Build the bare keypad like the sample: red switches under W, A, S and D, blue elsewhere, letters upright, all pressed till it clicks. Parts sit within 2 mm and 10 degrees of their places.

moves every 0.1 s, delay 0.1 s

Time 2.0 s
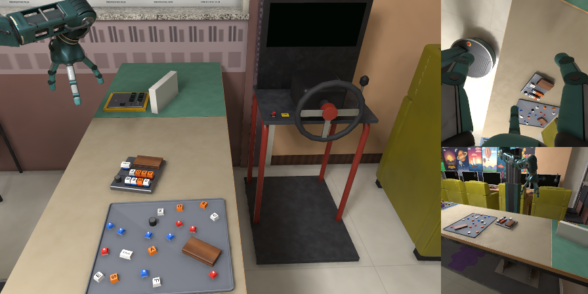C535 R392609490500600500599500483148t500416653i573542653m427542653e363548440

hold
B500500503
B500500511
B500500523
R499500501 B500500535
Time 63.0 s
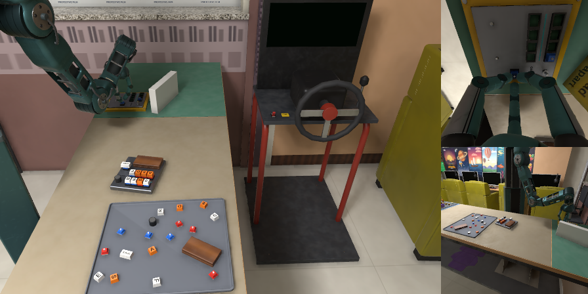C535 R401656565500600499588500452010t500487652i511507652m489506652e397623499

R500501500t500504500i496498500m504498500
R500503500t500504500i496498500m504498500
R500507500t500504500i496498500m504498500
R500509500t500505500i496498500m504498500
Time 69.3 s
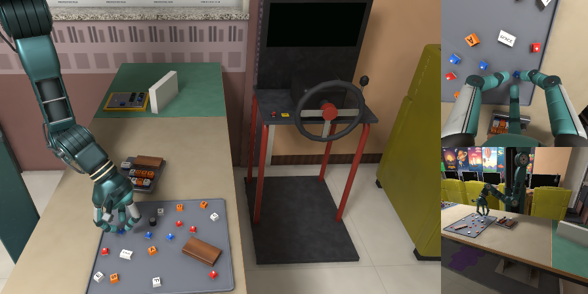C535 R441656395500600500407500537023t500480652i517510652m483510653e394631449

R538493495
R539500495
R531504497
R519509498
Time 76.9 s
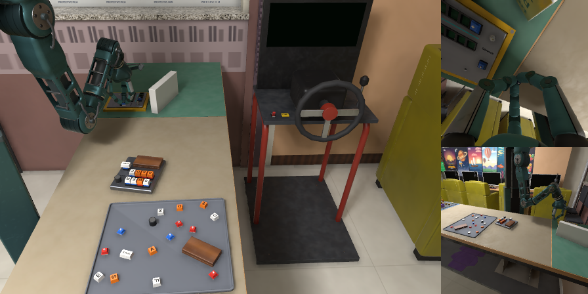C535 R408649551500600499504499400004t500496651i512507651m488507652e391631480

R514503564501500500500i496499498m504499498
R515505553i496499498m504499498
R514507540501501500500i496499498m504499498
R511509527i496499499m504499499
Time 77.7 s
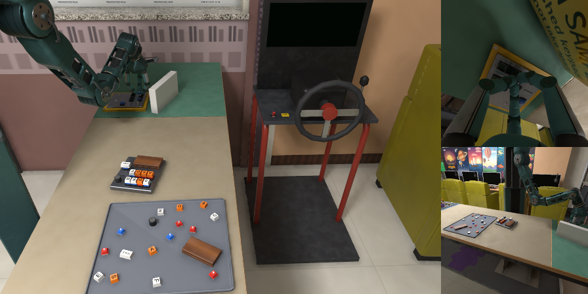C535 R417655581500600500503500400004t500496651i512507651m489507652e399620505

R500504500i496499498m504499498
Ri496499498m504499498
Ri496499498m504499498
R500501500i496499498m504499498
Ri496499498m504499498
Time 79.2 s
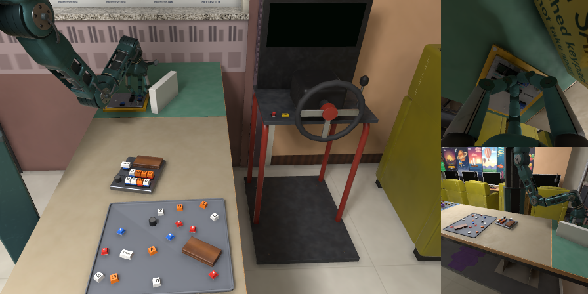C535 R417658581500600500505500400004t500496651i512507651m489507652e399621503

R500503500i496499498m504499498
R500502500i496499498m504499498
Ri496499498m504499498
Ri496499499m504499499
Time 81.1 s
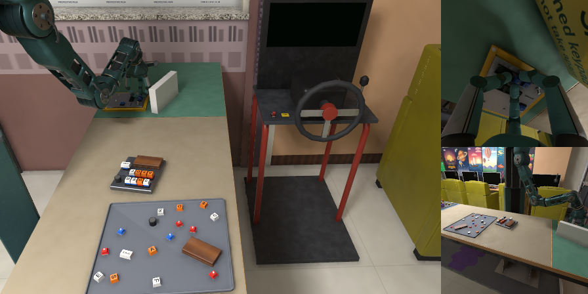C535 R417659581500600500505500400018t500484652i516509652m484509652e398621503

R500491500
hold
R500498500
hold
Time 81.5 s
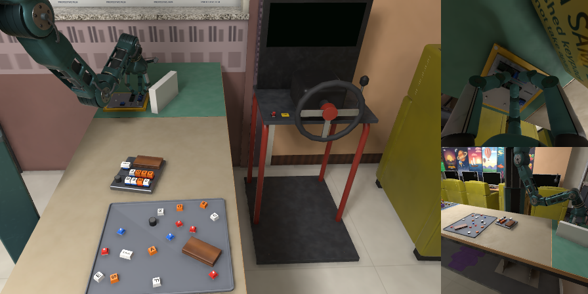C535 R417655581500600500505500400018t500483652i515509652m485509652e399620504

hold
R500500497t500504500i496498500m504498500
R501500493
R501501494t500504500i496498500m504497500
Rt500504500i496498500m505497500
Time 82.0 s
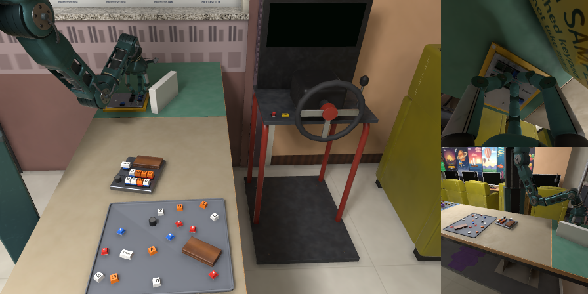C535 R417655579500600500505500400011t500487652i512507652m488507653e399621503

R500501500t500504500i496498500
R500502500t500504500i496498500m505497500
R500505500t500504500i496497500m505497500
R500508500t500504500i496497500
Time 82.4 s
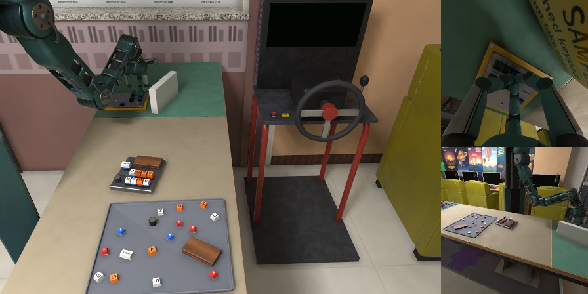C535 R417656579500600500505500400002t500491652i508505653m492504653e399621503

R500509500t500501500i498499499m503498499
R500509500t500504498i494497497m507496497
R500510500m507496496
hold
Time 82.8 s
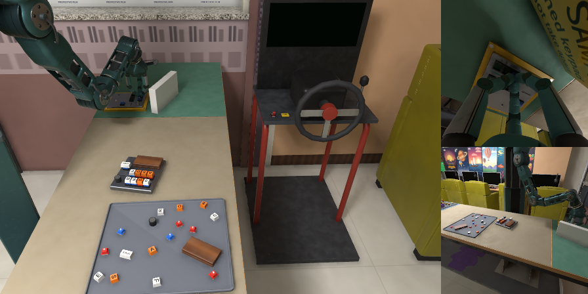C535 R417657579500600501505501400000t500492653i508505653m494504653e398621502

hold
R501508500
R501502500
R501495500
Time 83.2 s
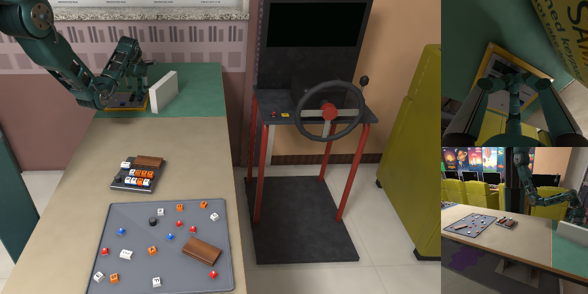C535 R417657579500600501505501400000t500492653i508505653m494504653e398621502

R500491500
R500489500
hold
R500497500t500503498m505497497
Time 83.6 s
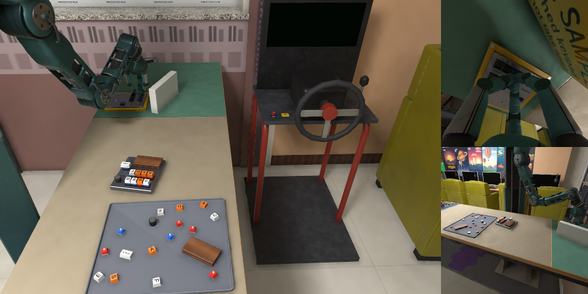C535 R417654579500600500505500400000t500492653i507504653m494504653e399621503

hold
hold
R499488493i495497497
R497477484t500499499i498499498m501499498
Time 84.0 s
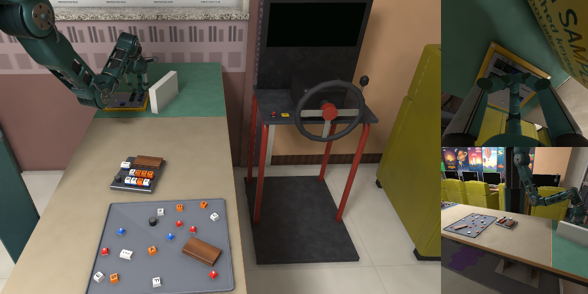C535 R417654579500600500505500400000t500492652i507504653m494504653e399621503

R496472468t500493500i505503499m494504499
R495477453499501500500t500489500i509505500m489506500
R498484441499503500500t500490500i509505500
R501491435499505500500m493504501
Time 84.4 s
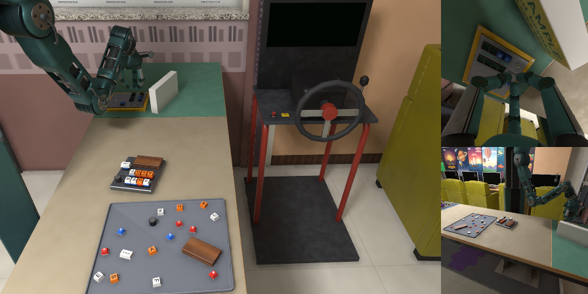C535 R415644565500600501504501400014t500484652i512507652m487507652e398624498

R506496432499507500500t500498500
R511499432499510500500
R517501434499513500500
R523501436498516501500
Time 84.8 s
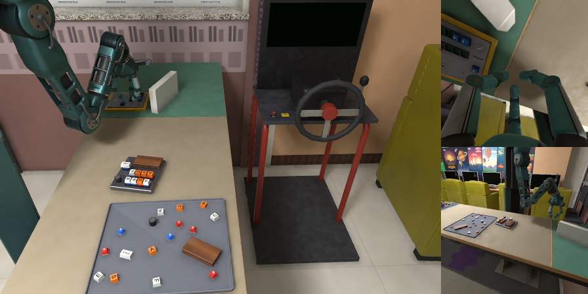C535 R418642538501600501492501400023t500480652i517510652m483510653e394630480

R531501440498520501500
R539501446499523500500
R545501449499525500500
R547500450499526500500
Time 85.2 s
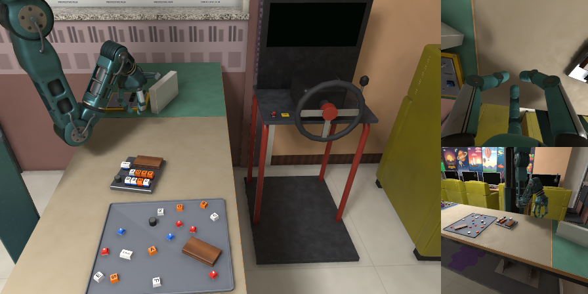C535 R430642514500600501465501406023t500480652i517510652m483510653e391632467

R544500447498527499500
R539500444498527499500
R532500439499527499500
R529500437499528499500
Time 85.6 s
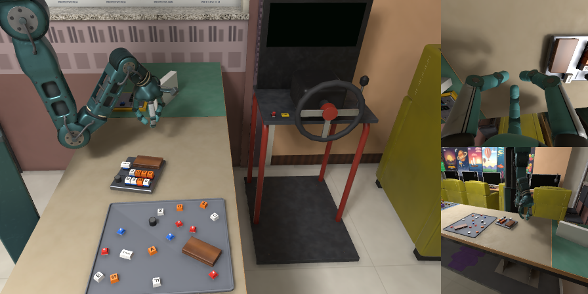C535 R447642492500600501433500426023t500480652i517510652m483510653e392632465

R531501439499527500500
R537501443499524500500
R542500445499522500500
R544500445498520499500
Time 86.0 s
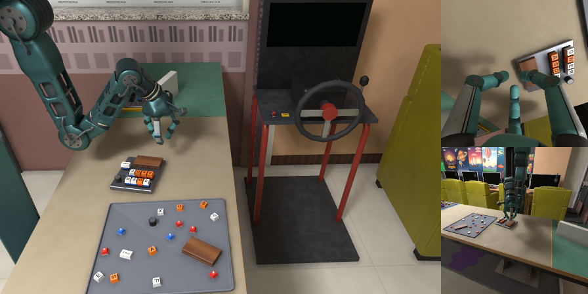C535 R460642468500600501411500454023t500480652i517510652m483510653e397632462

R543500445498517499500
R542500445499515499500
R541499443499515499500
R539500442499514500500
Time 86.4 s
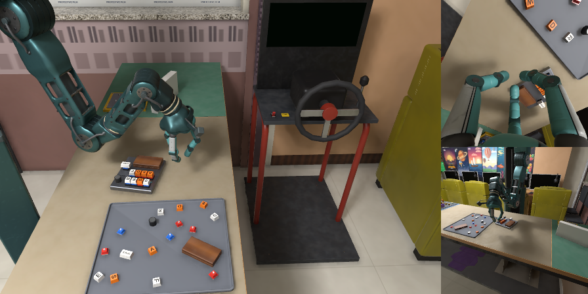C535 R476642446500600501403500476023t500480652i517510652m483510653e410629455

R537500441499513500500
R535500440499512499500
R532499438499511499500
R528500436499511499500
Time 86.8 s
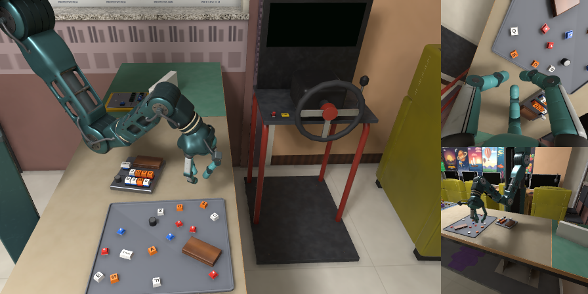C535 R490642422499600500400499494023t500480652i517510652m483510653e422622445

R523500434499511499500
R518500433499511499500
R513501432499510499500
R508504432499510499500
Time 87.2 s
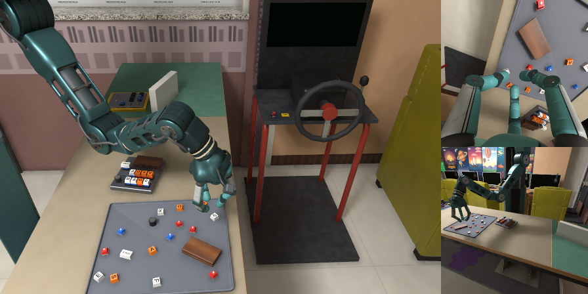C535 R499642395499600500400499509023t500480652i517510652m483510653e431613432

R503510434499510499500
R499516439499510499500
R496520452499508499500
R495521466499506499500
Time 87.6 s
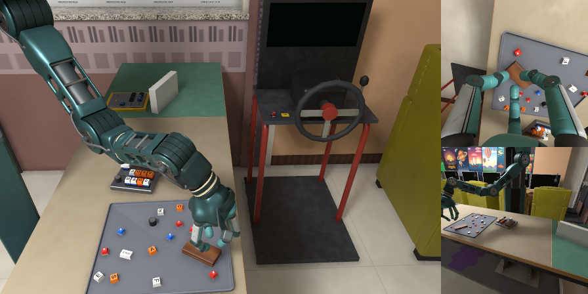C535 R499647370500600501402499522023t500480652i517510652m483510653e434603419

R497521480
R498520488499502500500
R499516495
R500510498
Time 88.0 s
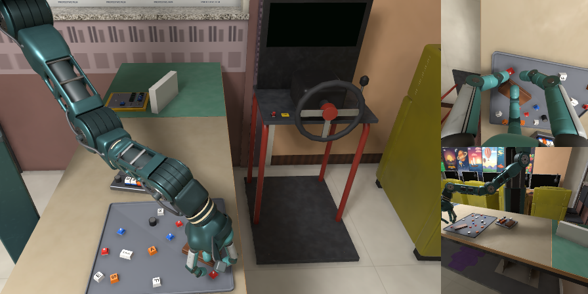C535 R498655362499600500404499526023t500480652i517510652m483510653e434599414

R500505500
R500503500500500499500
hold
hold
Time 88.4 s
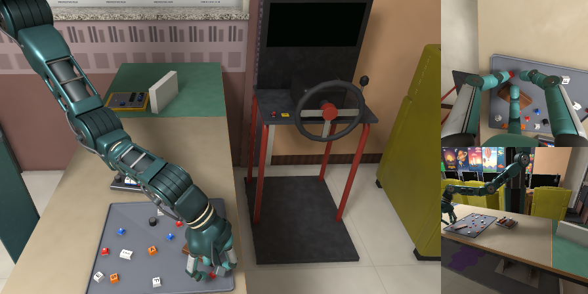C535 R498657362500600500404500527023t500480652i517510652m483510653e434599413

hold
R501502501500502500500i499499500m502499499
R503505502500503501500t500503499i496498498m505497498
R502509502t500501500i499499500m502499500
R501510500t500501500i498499499m502499499
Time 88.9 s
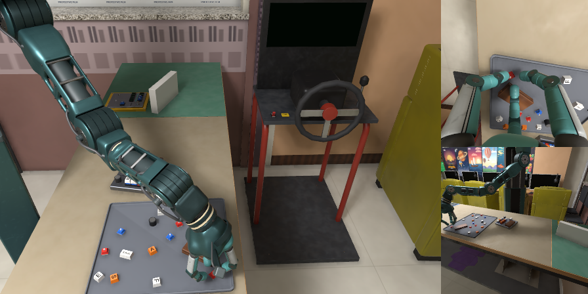C535 R498658363500600500404500529021t500480652i516509652m484509652e434598414

R500511500t500502500i497498499m502499499
R500508500t500499500i500500501m501500500
R500506500t500502499i498499499m503498499
Rt500500501i502501501m498501501
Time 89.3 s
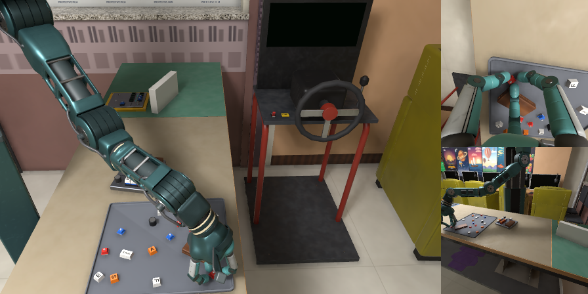C535 R498662363499600500404499529016t500482652i513508651m487508651e435598414

R500501500t500502500i498499499m502499499
Ri498499499
Rt500500501i502501501m498501501
R500500500
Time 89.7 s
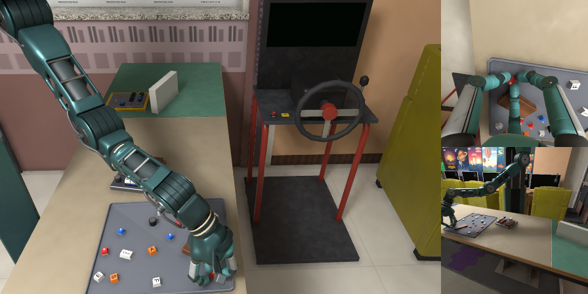C535 R498663363500600500404500529014t500483652i513507651m487507651e435598413

Rt500502500i500500501m500500501
Rt500501500i497498501m503498501
Ri496498500
Ri496498500m499500500
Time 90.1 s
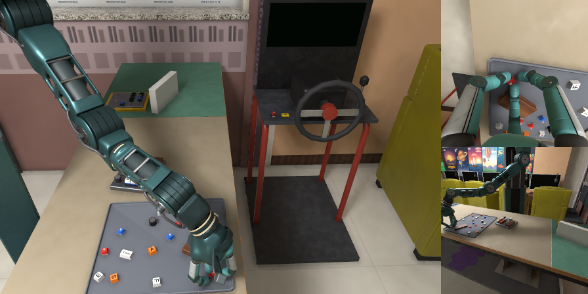C535 R499663363500600500404500529015t500484653i513508652m486508652e435598413

Ri495497500
hold
Ri495497500
Rt500501500m501500500
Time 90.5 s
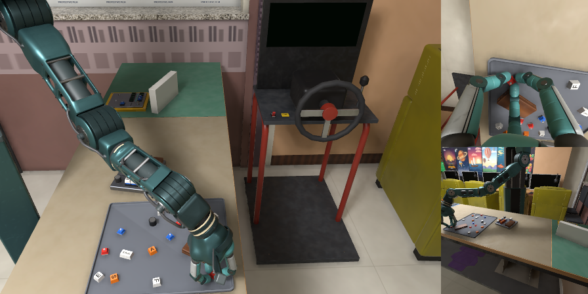C535 R499663363500600500404500529012t500483653i509505653m486508653e435598413

Rt500505498i496498497m505497498
Ri496498496m506496497
Ri497499498m505497498
hold
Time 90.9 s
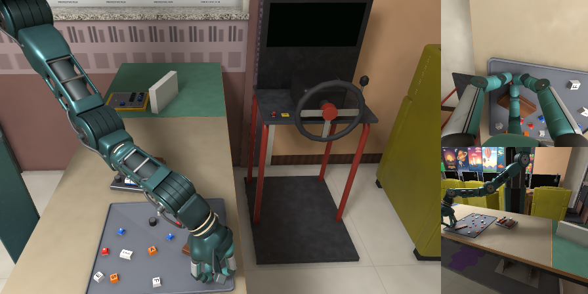C535 R498663363500600500404500529006t500485652i504502650m488507652e435598413

Ri499500500
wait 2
R500498500
R500495500
R500492500t500504499
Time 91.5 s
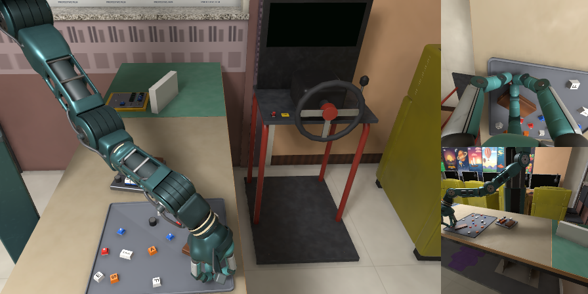C535 R498663363500600500404500529005t500486652i504502651m488507652e435598413

R500488501i498499499
R501482508500499500500
R502477518500497500500
R503477535500493500500m504497498
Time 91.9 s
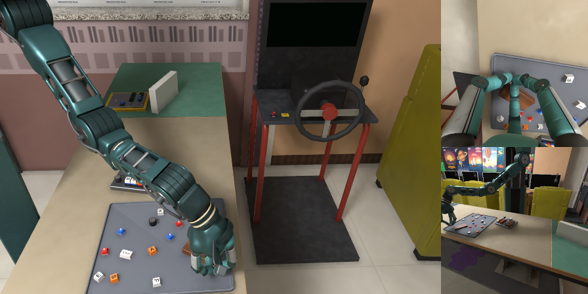C535 R499657364500600500404500528005t500486652i504502651m488507652e434599414

R503481550500490500500
R500488562500488500500
R496494566501488501500i498499499
R491498568501487501500
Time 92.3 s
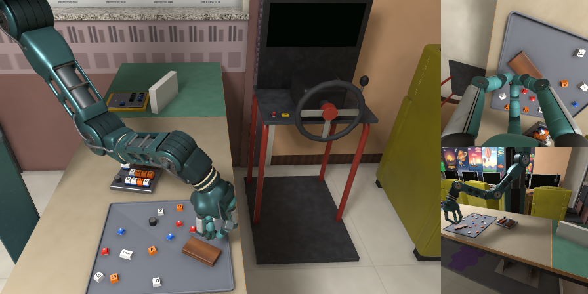C535 R500650385501600499401501515004t500486652i503502651m488507652e432609425

R487500567501486501500
R481501566501485501500
R477501564501485501500
R472501563501485500500
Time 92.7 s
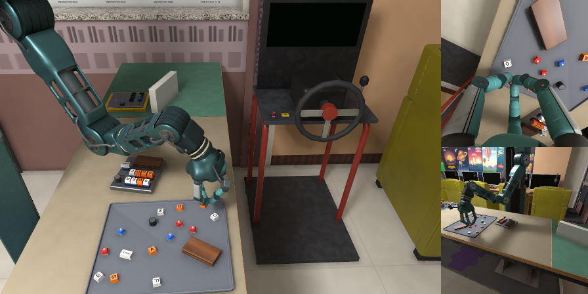C535 R494649412500600499400500495004t500486652i503502651m488507652e425619439

R469501561501485500500
R466501560501484501500
R464501558501483501500
R461501557501482501500
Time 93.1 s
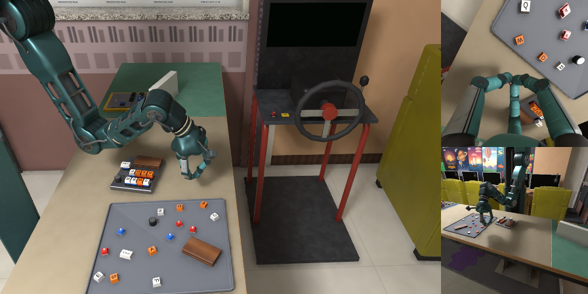C535 R481649437500600499403500474004t500486652i503502651m488507652e414627450

R459501555501481501500
R458500554501480501500
R458500554501478501500
R457501553501476501500
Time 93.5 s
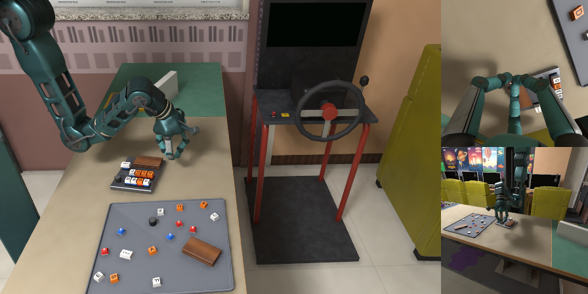C535 R465649459500600499414500449004t500486652i503502651m488507652e400631459

R456501553501474501500
R456501553501471501500
R456501553501469501500
R457501554501467501500
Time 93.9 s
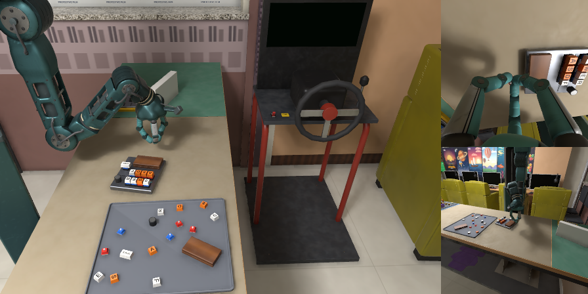C535 R448649481500600499439499421004t500486652i503502651m488507652e387633462

R458501554501466501500
R459501555501465501500
R460500556501465501500
R462500558501467501500
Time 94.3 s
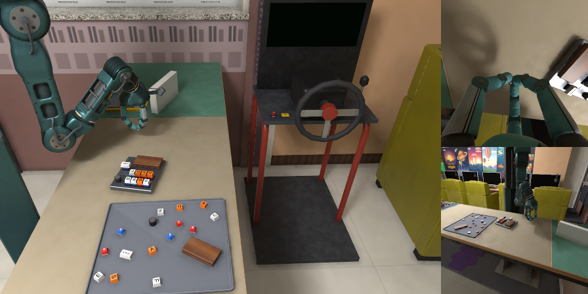C535 R431650503500600498482499402004t500486652i503502651m488507652e382633460

R464501560502469501500
R467501562502472501500
R470500563501474501500
R474500565501478501500
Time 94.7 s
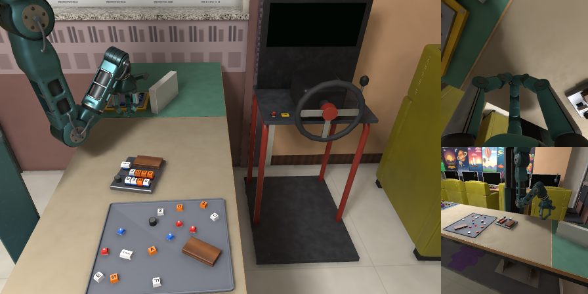C535 R417650527501600499523499403004t500486652i503502651m488507652e389633466

R478500566501482501500
R483500568501485501500
R487500569501488501500
R493502568502491501500
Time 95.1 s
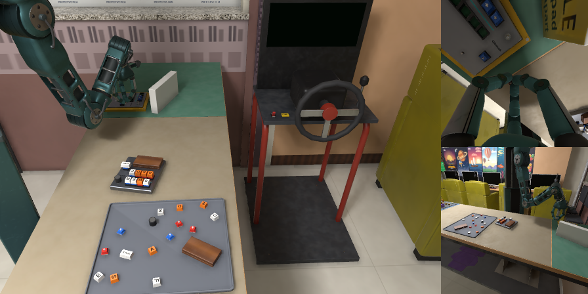C535 R409650553501600498546498411004t500486652i503502651m488507652e395629485

R497504565502494501500
R501506554501496501500
R502507541501498500500
R503509528
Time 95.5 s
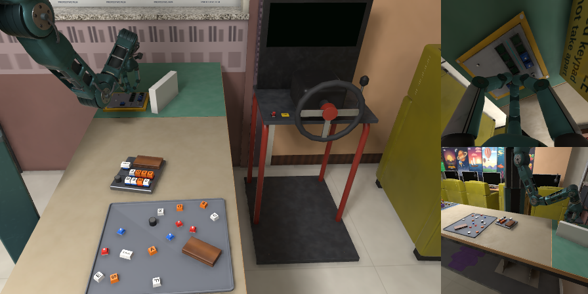C535 R408652576500600498553499415004t500486652i503502651m488507652e399621503

R503511520502499500500
R502511512
R501509505
R501506501
